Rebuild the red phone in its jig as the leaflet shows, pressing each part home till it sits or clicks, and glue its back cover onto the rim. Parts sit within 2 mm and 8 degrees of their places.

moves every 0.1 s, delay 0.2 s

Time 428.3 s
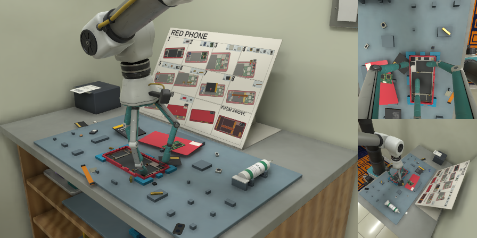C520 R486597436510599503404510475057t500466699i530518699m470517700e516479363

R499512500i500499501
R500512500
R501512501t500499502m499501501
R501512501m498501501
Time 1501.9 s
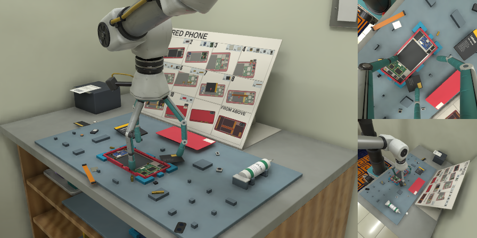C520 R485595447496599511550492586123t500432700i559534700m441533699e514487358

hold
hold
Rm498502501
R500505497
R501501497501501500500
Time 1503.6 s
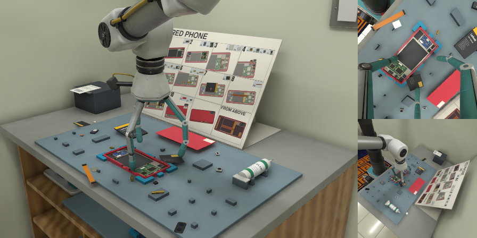C520 R486595446496599511551492585124t500432699i559534700m441535699e514487357

hold
hold
Rt500499501
hold
hold
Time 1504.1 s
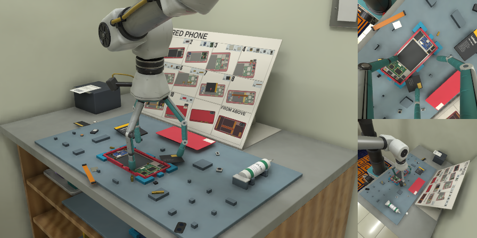C520 R485596447496599511550493586124t500432699i559534700m441534699e514487358

Rm500500501
hold
hold
hold
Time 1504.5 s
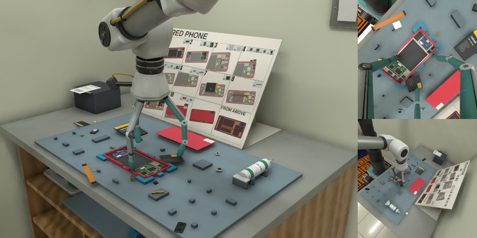C520 R485595447496599511550493586124t500432700i559534700m441534699e514487358

hold
hold
hold
hold
hold
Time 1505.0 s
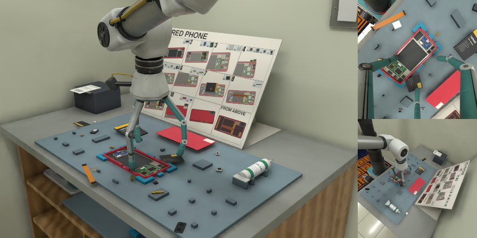C520 R486595447497599511550492586124t500431700i559534700m441534700e514487358

hold
hold
hold
Rm499501500
Rt500500499
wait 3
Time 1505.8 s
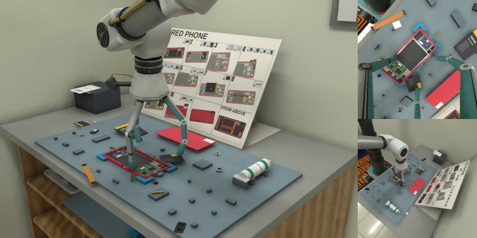C520 R486595447497599511550492586124t500431699i559534700m441534699e514487358

R501504497501502500500t500500501
R502503496501503499500
R502503496501503499500t500501501
R501503496
hold
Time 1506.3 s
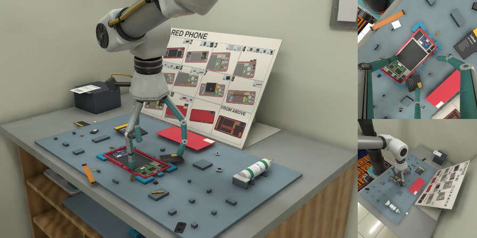C520 R486595447498599512552491585124t500431699i559534700m441535700e514487357

Rm499499500
hold
R500503498501500499500
Rt500499500
Rm500499500
Rm500499500
R500501498
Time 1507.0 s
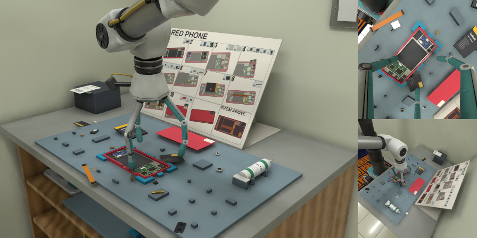C520 R486595446498599512554491584124t500432699i559534700m440535700e514487357

R500497498500499500500m500499500
R500495498e502494501
Re502494502
Rm501500500
hold
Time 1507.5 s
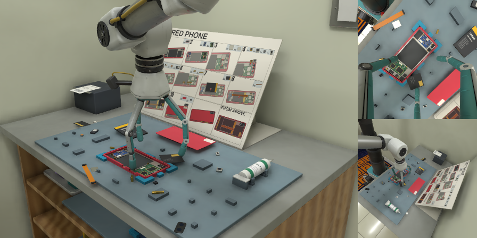C520 R486594446498599512553491584124t500431700i559534700m440534700e514487356

R499502500500500500500
R499507500
R500510500500502501500
R500509499500504501500
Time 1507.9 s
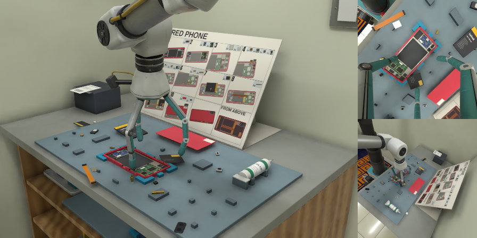C520 R486594446498599512553491584124t500431700i559534700m441534700e515486356

R501507498500504500500
R501506497500503499500
hold
hold
